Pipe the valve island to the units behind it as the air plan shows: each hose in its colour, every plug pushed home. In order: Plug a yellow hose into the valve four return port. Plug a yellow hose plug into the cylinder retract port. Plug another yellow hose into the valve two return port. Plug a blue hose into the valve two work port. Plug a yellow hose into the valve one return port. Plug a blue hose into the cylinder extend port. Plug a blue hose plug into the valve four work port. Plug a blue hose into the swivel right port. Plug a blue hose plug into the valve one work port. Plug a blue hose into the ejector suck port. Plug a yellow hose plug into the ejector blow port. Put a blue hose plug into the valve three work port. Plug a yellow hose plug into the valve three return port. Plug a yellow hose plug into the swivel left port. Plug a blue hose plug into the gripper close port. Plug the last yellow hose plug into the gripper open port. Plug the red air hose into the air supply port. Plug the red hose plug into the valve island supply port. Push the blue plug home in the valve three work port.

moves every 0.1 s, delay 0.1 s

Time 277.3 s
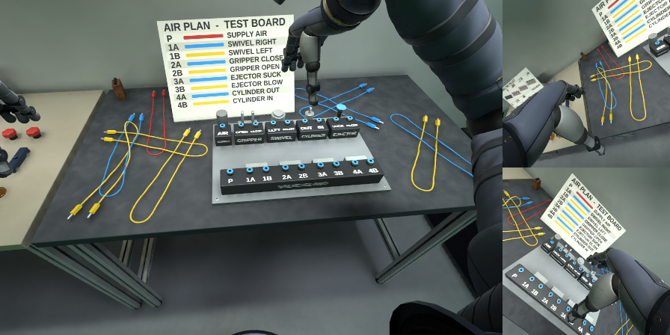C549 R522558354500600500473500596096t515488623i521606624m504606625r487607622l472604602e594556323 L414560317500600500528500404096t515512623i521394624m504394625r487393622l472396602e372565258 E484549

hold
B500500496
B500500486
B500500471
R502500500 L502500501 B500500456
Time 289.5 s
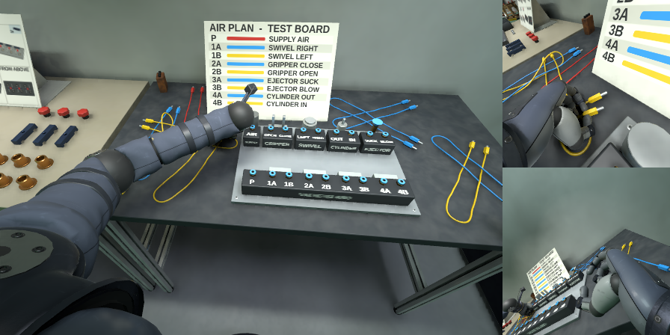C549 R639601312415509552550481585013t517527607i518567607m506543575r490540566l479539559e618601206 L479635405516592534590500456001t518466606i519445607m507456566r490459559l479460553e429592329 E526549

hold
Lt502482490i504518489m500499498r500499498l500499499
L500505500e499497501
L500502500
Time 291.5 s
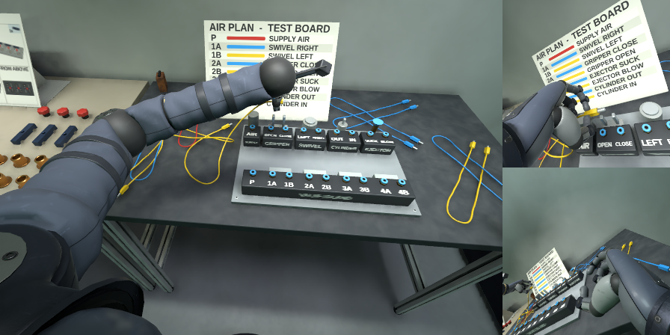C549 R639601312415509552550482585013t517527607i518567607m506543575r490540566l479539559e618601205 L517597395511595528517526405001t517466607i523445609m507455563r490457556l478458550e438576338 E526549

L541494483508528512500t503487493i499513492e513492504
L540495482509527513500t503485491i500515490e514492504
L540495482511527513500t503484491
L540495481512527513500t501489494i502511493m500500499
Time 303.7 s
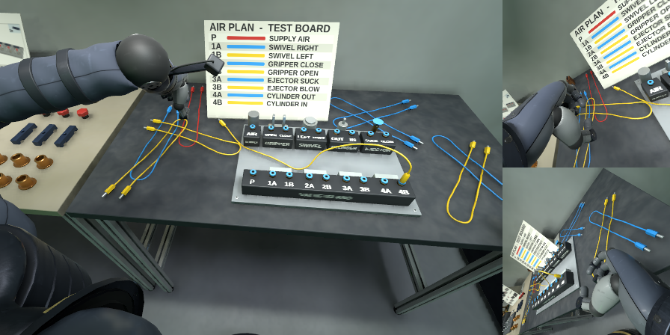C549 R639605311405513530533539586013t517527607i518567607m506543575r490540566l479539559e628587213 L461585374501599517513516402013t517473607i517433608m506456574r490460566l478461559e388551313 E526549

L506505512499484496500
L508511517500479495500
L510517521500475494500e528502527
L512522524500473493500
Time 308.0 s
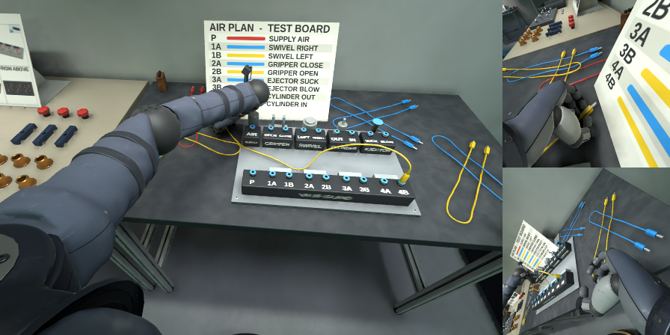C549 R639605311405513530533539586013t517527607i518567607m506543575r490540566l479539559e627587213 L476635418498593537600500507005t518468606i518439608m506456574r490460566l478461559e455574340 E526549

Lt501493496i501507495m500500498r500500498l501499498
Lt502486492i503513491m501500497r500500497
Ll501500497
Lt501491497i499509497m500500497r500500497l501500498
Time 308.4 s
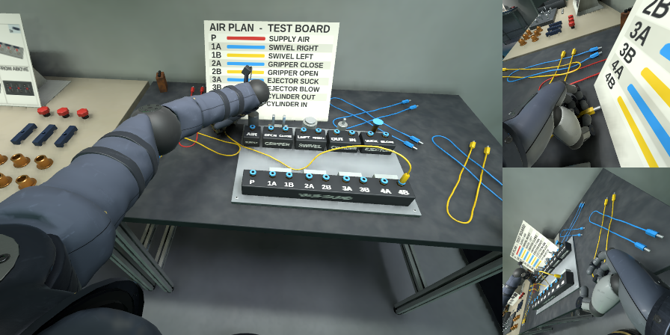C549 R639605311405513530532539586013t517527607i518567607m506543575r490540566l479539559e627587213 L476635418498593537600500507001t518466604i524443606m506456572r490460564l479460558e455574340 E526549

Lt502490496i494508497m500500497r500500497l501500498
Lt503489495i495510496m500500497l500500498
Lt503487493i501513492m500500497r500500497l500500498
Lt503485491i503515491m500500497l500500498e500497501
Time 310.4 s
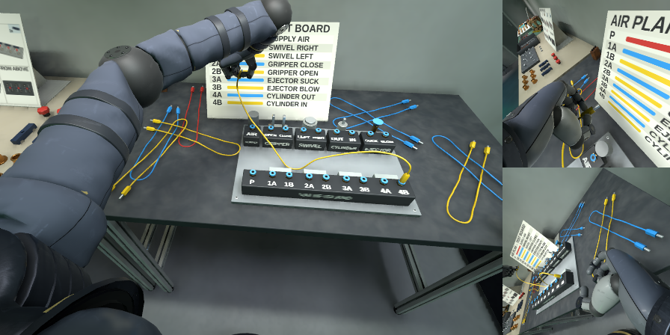C549 R639605311405513530532540586013t517527607i518567607m506543575r490540566l479539559e627587213 L493588414507598518593500463001t519465605i519443607m506455563r490457556l478458550e452550343 E526549

L527486495490529506500
L527488495491529507500
L527491495492529508500
L527492495493528509500
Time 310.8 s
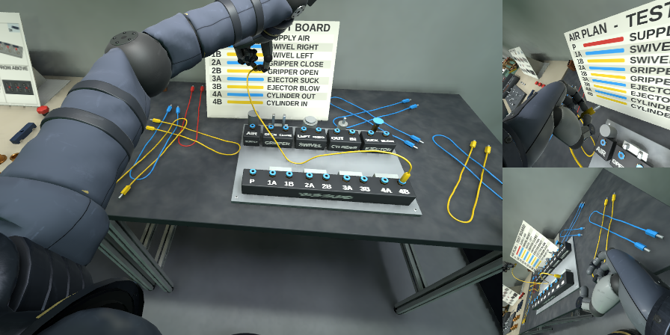C549 R639604311405513530533539586013t517527607i518567607m506543575r490540566l479539559e627586213 L504581411501600501568500427001t519465606i518443608m506455563r490457556l478458550e457545343 E526549

L527493494494528510500
L527494494495529511500e515492498
L526494493496529511500e513490498
L526494493497529511500
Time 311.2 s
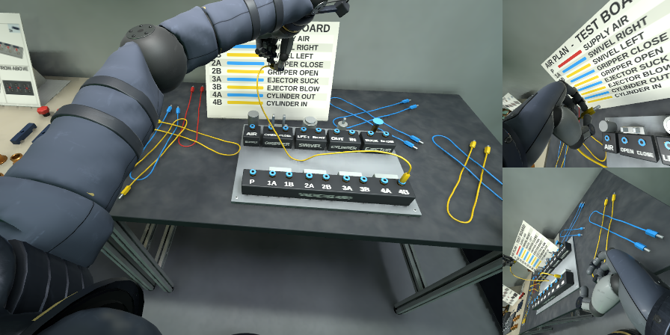C549 R639605311405513530533539586013t517527607i518567607m506543575r490540566l479539559e627587213 L515579408484599495532500405001t519465606i518443608m506455563r490457556l478458550e463543342 E526549

L525496493498529511500
L525497493499529512500i502508495
L525497492501529512500
L525497491503528511500t501490495i502509495
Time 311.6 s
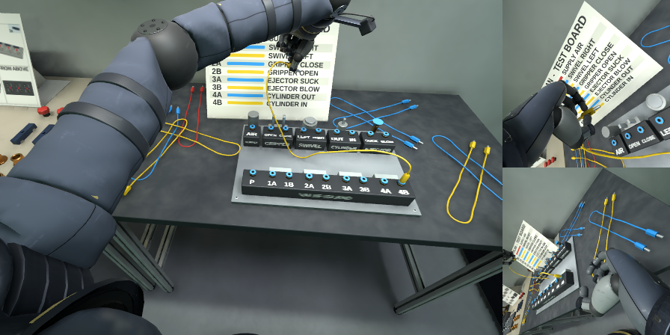C549 R639605311405513530532540586013t517527607i518567607m506543575r490540566l479539559e627587213 L526577405466594503489499401001t519465606i519443608m506455563r490457556l478458550e468540341 E526549

L524498492504528510500t501492496i501508496
L523499492504529510500t501491495
L522500491505529510500i501508495e497496501
L522500491507529510500t501490495i502509495
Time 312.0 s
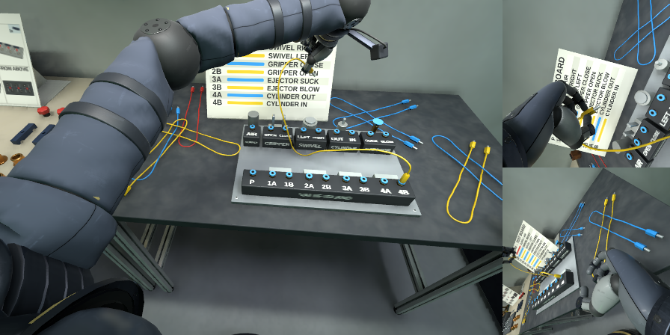C549 R639605311405513530532539586013t517527607i518567607m506543575r490540566l479539559e627587213 L536576403457587525448500414001t519465606i519443608m506455563r490457556l478458550e469540340 E526549

L521499491508529508500t501488494i502510494
L520500491508528507500t501487492i502512492
L520501492509528506500t501486492i502513492
L519502492510529506500
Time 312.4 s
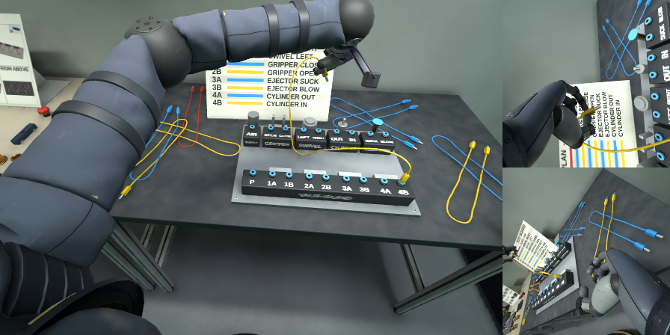C549 R639605311405513530532539586013t517527607i518567607m506543575r490540566l479539559e627587213 L546576400464577553417500444001t519465606i522443608m506455563r490457556l478458550e466540341 E526549

L519502492511529505500t502485491i500514490e484501502
L519503492511529503500t502483490i501516489
L518504493511529501500t503482489i503517489
L517506494511529500500t502482489
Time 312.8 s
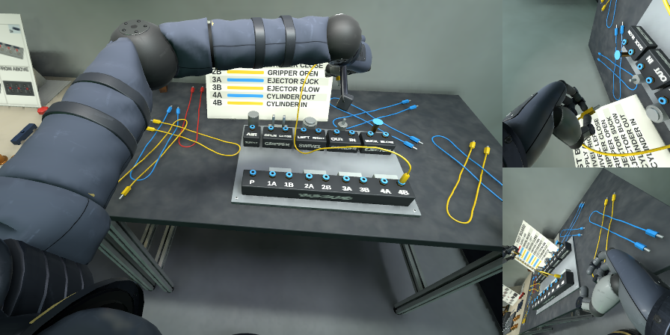C549 R639605311405513530532539586013t517527607i518567607m506543575r490540566l479539559e627587213 L555576397487564576401499484001t519465606i519443608m506455563r490457556l478458550e460541342 E526549

L518508494512529499500i503516489
L518509494512528498500
L518513494511529497500e492501500
L518517495510529496500
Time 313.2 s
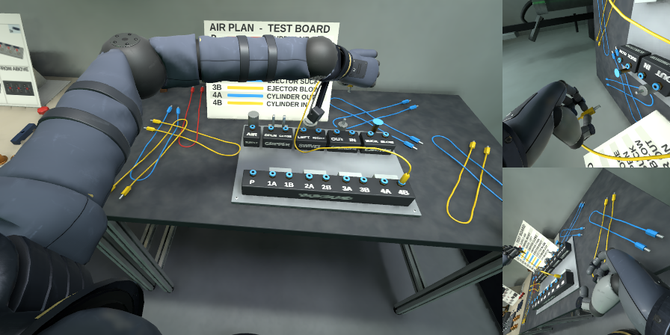C549 R639605311405513530533539586013t517527607i518567607m506543575r490540566l479539559e627587213 L564579395523550584403500526001t519465606i519443608m506455563r490457556l478458550e454545343 E526549

L517521496509526495500
L516525498508523494500e524481496
L512533499507518495500t502484490i503515490e525500498
L509542498504513497500t501487492i502512492m500500499r499500499e521521500
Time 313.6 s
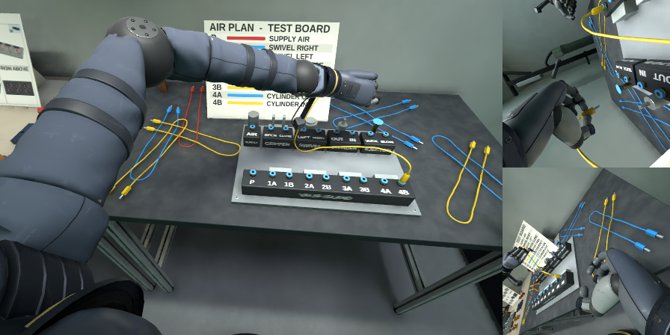C549 R639605311405513530533539586013t517527607i518567607m506543575r490540566l479539559e627587213 L573589393555536575420500559001t519465606i519443608m506455563r490457556l478458550e459540342 E526549

L506542498502508498500t501492495i502508495
L504534499501506499500i500508495
L504524499501504499500t501492496
L503517499501502499500
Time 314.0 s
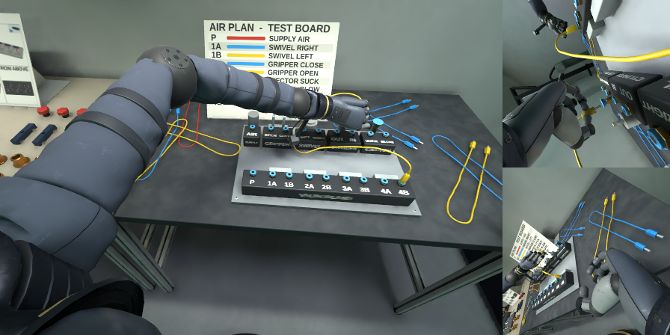C549 R639605311405513530533540586013t517527607i518567607m506543575r490540566l479539559e627587213 L576605392565532569427500569001t519465606i519443608m506455562r490457555l478458550e466549342 E526549

L501510499
hold
L499500500500500500500
hold
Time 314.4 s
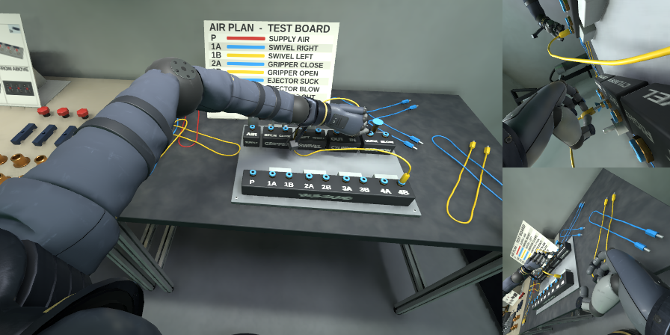C549 R639605311405513530533540586013t517527607i518567607m506543575r490540566l479539559e627587213 L576609392566531568428500570001t519466606i519444608m506455562r489457555l478458550e468554341 E526549

hold
L500501501503500500500
L500503501507500500500
L499505501506500500500
L499505500503500499500
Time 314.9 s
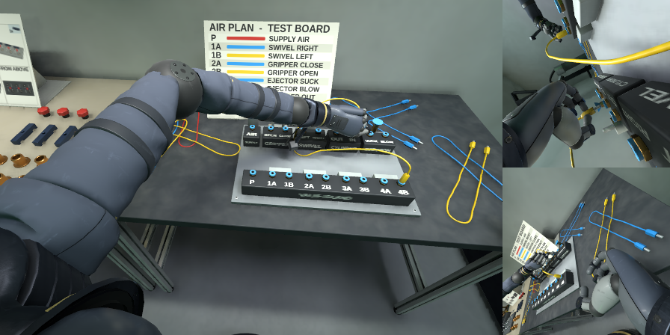C549 R639605311405513530533539586013t517527607i518567607m506543575r490540566l479539559e627587213 L576609392566528570428496570001t519466606i519444608m506455562r489457555l478458550e467555342 E526549

L500506499
L500506499
L500503499
L499503498
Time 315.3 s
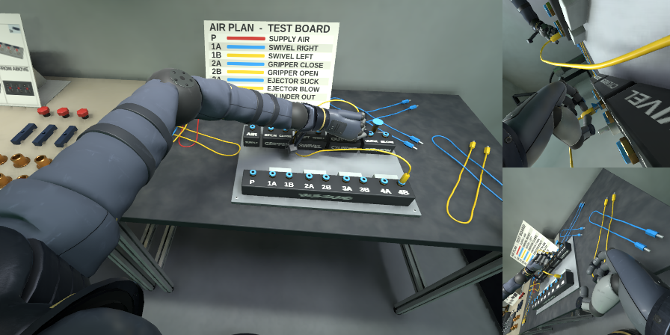C549 R639605311405513530533539586013t517527607i518567607m506543575r490540566l479539559e627587213 L576611392566525570428495569001t519466606i519444608m506455562r489457555l478458550e467558341 E526549

L499504498498500503500
L500505499495500505500t501490494i502509495m500500501
L500506500494500506500t501488493i502510493
L500507500493500507500t502486492i503512492
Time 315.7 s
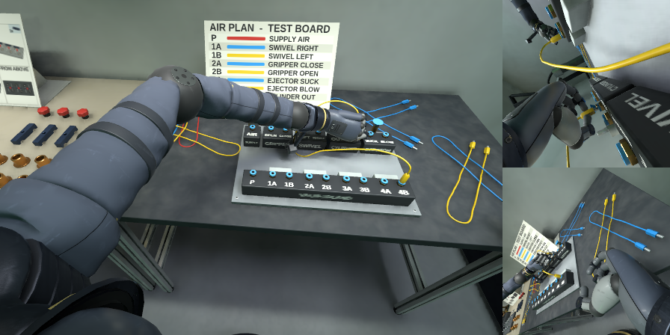C549 R639605311405513530533539586013t517527607i518567607m506543575r490540566l479539559e627587213 L576612392566530570428495570001t518466606i519443608m506455562r489457555l478458550e468556341 E526549

L499508500494499506500t502484491i503514491
L498510500495499505500t503483490i503516489
L498512500t504482489i504517488e504502498
L498512500498500502500e500507500
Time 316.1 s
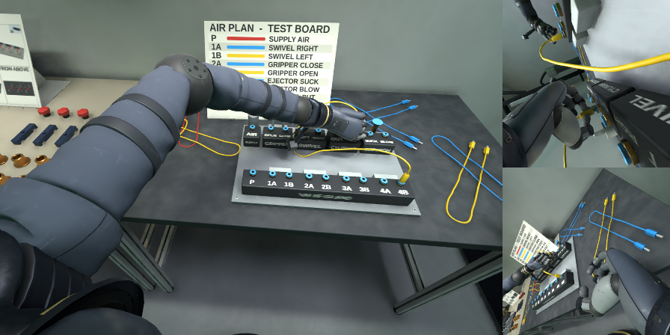C549 R639605311405513530533539586013t517527607i518567607m506543575r490540566l479539559e627587214 L576614392562540567428495569001t516465606i519443609m506455563r489457555l478458550e473551341 E526549

L498512500e498508500
Le500508501
L498511500
hold
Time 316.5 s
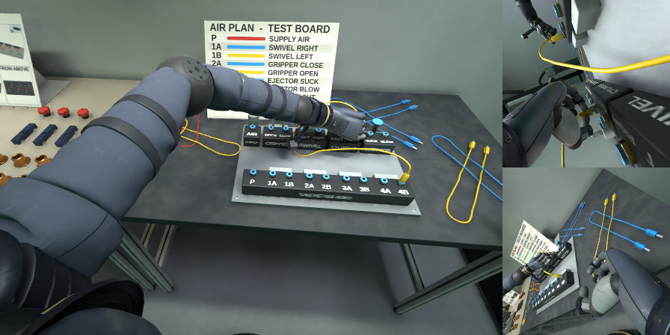C549 R640605311405513530533539586013t517527607i518567607m506543575r490540566l479539559e628587214 L576615392562541567428495570001t515465606i518443608m506455563r489457555l478458550e473553341 E526549

hold
hold
L498507500t504489495i502511494
L498504500t501498499i501502499
L499503500t500501500i500499500
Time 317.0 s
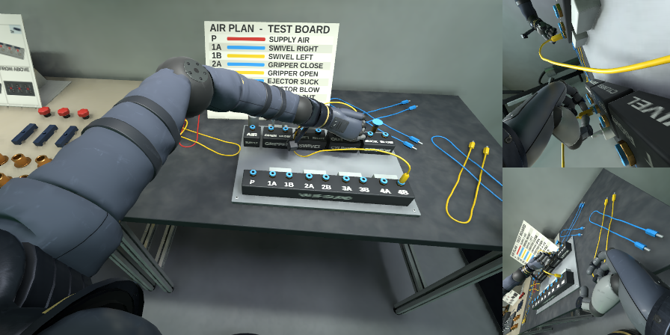C549 R639605311405513530533539586013t517527607i518567607m506543575r490540566l479539559e627587214 L576615392562541567428495569001t515465606i518443609m506455563r489457555l478458550e472553341 E526549

L499500501t500503501i500497500
L501491501498500499500t500504501i500496500
L503482502497500497500t500504501
L503482501498500497500t500501499i499497499r500500501e497495501
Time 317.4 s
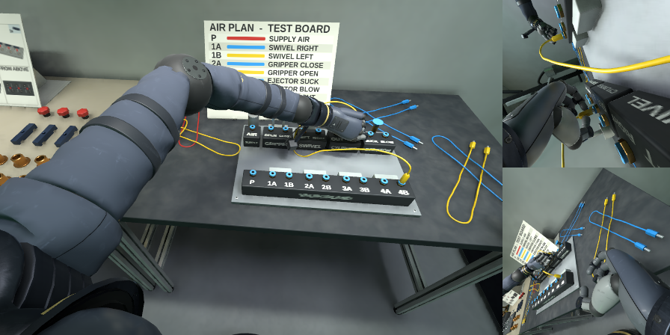C549 R639605311405513530533540586013t517527607i518567607m506543575r490540566l479539559e627587213 L576614392562542566428496570005t515468607i518440609m506455563r489457555l478458550e472551340 E526549

L501486501499500498500t501500499m500501505r500501502l500501501e497496501
L500493501t502499500m500500506r500502506l501502505e499499501
Lm500500506r501503505l501503505e499500500
Lm500500506r500501506l501501506
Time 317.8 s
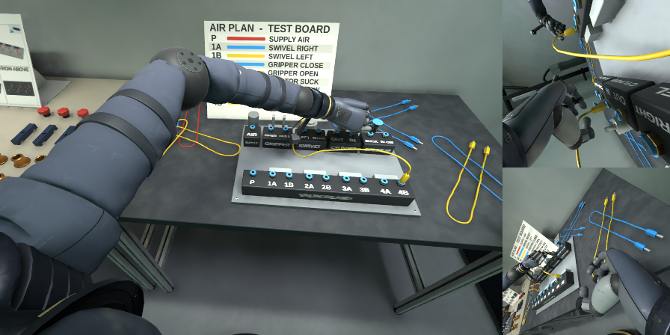C549 R639605311405513530532539586013t517527607i518567607m506543575r490540566l479539559e627587213 L577608392563542565428500570007t516469606i518437608m506456567r490458558l478459552e471549341 E526549

Lt501500500m500501505r500501505
Lt501496500i501504500m500501504r500500504l500500504
Li501505500
Lt500496500i500505500
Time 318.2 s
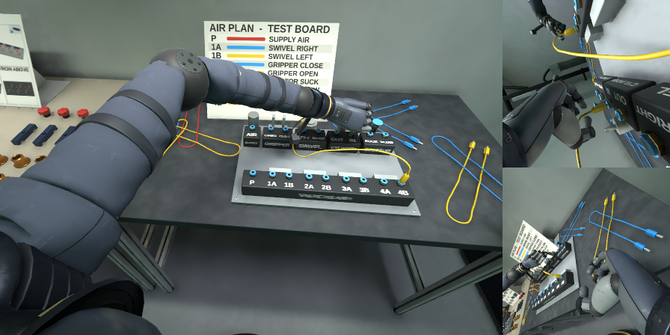C549 R639606311405513530533539586013t517527607i518567607m506543575r490540566l479539559e627587213 L577608392563542565428500570006t517468606i518437608m507457573r490460565l478461558e471550341 E526549

Li500505500
Li501505500
Lt500499500i501505500
Lt500498500i501505500
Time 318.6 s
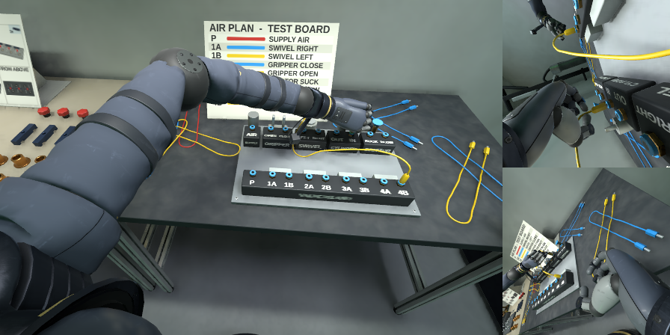C549 R639606311405513530532539586013t517527607i518567607m506543575r490540566l479539559e627587213 L577608392563542565428500570000t517464607i519444608m507457574r490460566l478461560e471550341 E526549

Lt500497500i500505499
Lt500496500i500505499
Lt500495499i501505498
Lt500497499i500501499
Lt501493496i501508495m500500499r500500499l501500499
